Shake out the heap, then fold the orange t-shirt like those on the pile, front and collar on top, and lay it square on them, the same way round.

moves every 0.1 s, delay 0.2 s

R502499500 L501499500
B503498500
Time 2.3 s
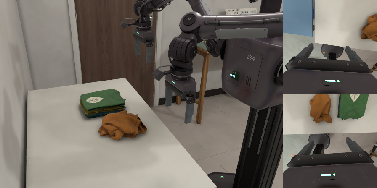C526 R506592528500600500458500591110e562521581 L535608434500600500458500591110e608529412

L502500500 B511491500
B521483500
R496502501 B531475500
B538470500
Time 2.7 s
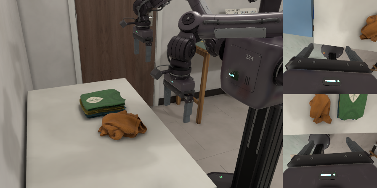C526 R502591529500600500458500591110e556521582 L531607435500600500458500591110e602529414

B543466500
B544465500
B542467500
B537471500
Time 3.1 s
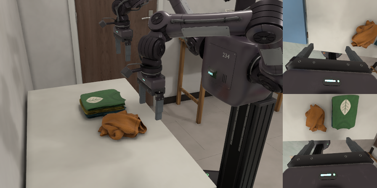C526 R477592535501600500458500591110e534521587 L506608441501600500458500591110e579529419

B530476500
B521483500
B511491500
hold
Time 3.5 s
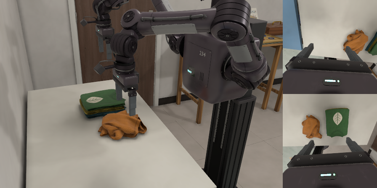C526 R460592540501600500458500591110e517521592 L489608445501600500458501591110e562529423

hold
hold
hold
hold
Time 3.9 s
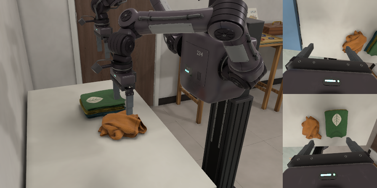C526 R461591539500600500458500591110e516521592 L490607445500600500458500591110e562529423

hold
hold
hold
hold
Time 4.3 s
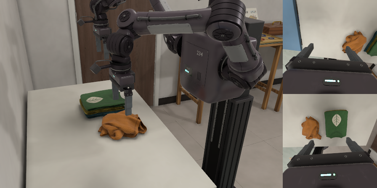C526 R459592540500600500458500591110e516521592 L488608445501600500458501591110e561529424

hold
R501498500 L501498500
R501493500e498493497 L501493500e497494501
R501485500e498485497 L501485500e497486501
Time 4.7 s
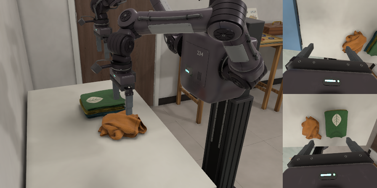C526 R460591540500600500458500591110e516521592 L488607445500600500458500591110e561529424

R502478500e498480497 L502479500e498481501
R502474500e499478495 L502475500e498479503
R502475499e499478495 L502475500e498479503
R501479499e498480496 L501479499e498481501
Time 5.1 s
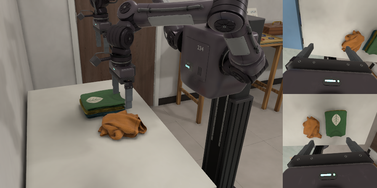C526 R460582540500600500458500591110e516512591 L488599445500600500458500591110e561521424

R501480500e497481497 L501481499e497482501
R501479500e498480497 L501479500e498481501
R502480500e498480497 L502479500e498481501
R502480500e498480497 L502480500e498481501
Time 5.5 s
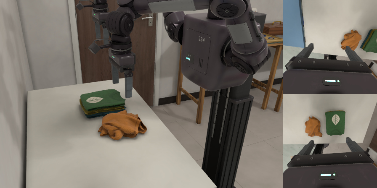C526 R459573540500600500458500591110e516503591 L488589445500600500458500591110e561512424

R502480500e498480497 L502480499e497481501
R502479500e497480497 L502480500e497481501
R501482500e496481499 L501483500e497482500
R501489499e495485500 L501489500e496486499
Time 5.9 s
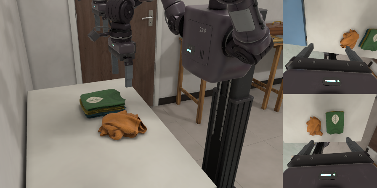C526 R460564540500600500458500591110e516494591 L488580445500600500458500591110e561503424

hold
R502499500
hold
hold
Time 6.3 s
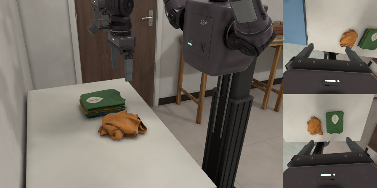C526 R460562540500600500458500591110e516491592 L488578445500600500458500591110e561499423

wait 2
R501499501
R501498503499501500500
R501497507498501500500
R501497511498502500500
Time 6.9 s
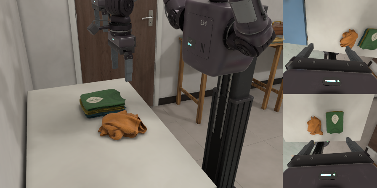C526 R459561540500600500458500591110e516491593 L488578445500600500458500591110e561499424

R501497514497502500500e506501508
R501497516496502500500e508501511
R501496518495503499500e508503514
R502497520493503499500e509506516
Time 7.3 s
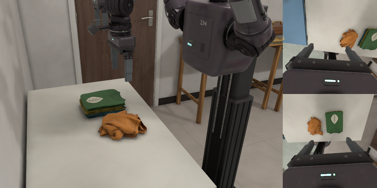C526 R459561545501600495461505592110e519492598 L488578445500600500458500591110e561499424

R503499521492503499500e510508519
R504500522492503498500e510510521
R506502522491502498500e510512522
R508505520489502498500e512515524 L502500499
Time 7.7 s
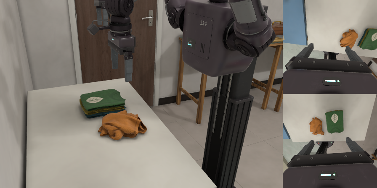C526 R459560554502599484465516592110e524496608 L488578445500600500458500591110e561499424

R509507517488501498500e512518524
R510509514487500497500e510521524
R511511510485499497500e508524523
R512513505484497497500e506527523
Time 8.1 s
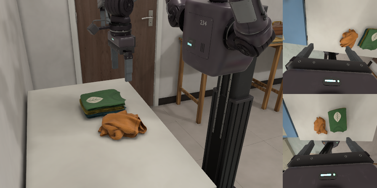C526 R462563563505594467468533589110e530504620 L488578446500600500458500591110e561499423

R514515499484495497500e503530521
R515516493483494496500e501533519
R515516486482492497500
R516516480481490498500
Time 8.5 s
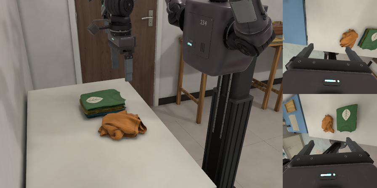C526 R467570565512582445466556576110e533518630 L488578446500600500458500591110e561499423

R515516474481487500500e488539510
R512517469480484503500e480541505
R509519463480482507500e474543499
R505521459481480511500e466543493
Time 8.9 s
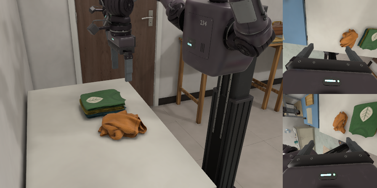C526 R473577555526563426456575549110e529535634 L488578445500600500458500591110e561499423

R502523455482479515500
R501525453483479518500e461535480
R503526452485478521500e459528475
R504525452487477523500e458519469
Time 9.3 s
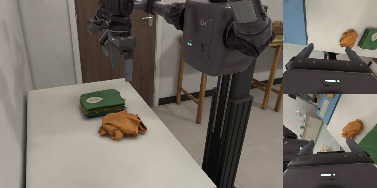C526 R474587536540546421433573508110e513552629 L488578445500600500458500591110e561499423

R507526452488477523500e459513466
R510526453490476523500e462509461
R512525456491475524500e464502459
R512525461492474525500e468495458
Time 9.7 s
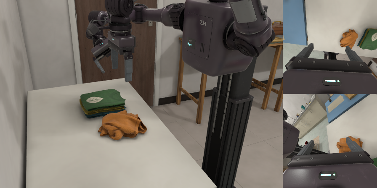C526 R476599515553546429417545467110e496559614 L488578445500600500458500591110e561499423

R511525466494474525500e470492456
R509524471495474525500e475488456
R506523477496473524500e478481456
R503522482498473523500e483479455
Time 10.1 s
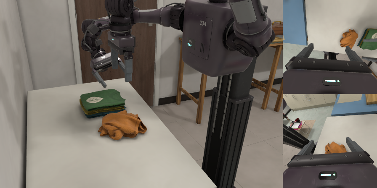C526 R480611498559560446428509431110e484555595 L488578445500600500458500591110e561499423

R498520487499474523500e488479458
R494517491500475522500e492477460
R490514495501475521500e494477464
R487511498502476520500e498477464
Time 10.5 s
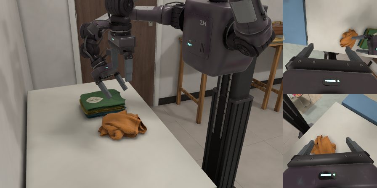C526 R480621491553578467463487408110e478546578 L488578445500600500458500591110e561499423

R484509500503478518500e500478469
R482505502503479517500e503479470
R481502503504481515500e504481473
R481500503504484513500e505483475
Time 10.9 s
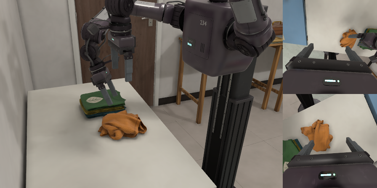C526 R473626490536592486503484401110e478535564 L488578445500600500458500591110e561499423

R482498503504486512500
R484497504504487511500
R487496504503490508500
R489497503502492506500
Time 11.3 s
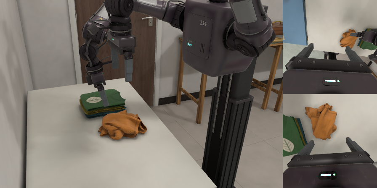C526 R464626491519598499529493405110e481529556 L488578445500600500458500591110e561499423

R492497502502494505500
R496498502502497503500
hold
R501499500
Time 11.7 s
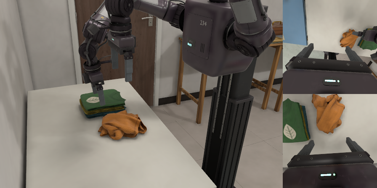C526 R460625492510599504540500408110e482526553 L488578445500600500458500591110e561499423

hold
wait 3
R502499501
R503499501
hold
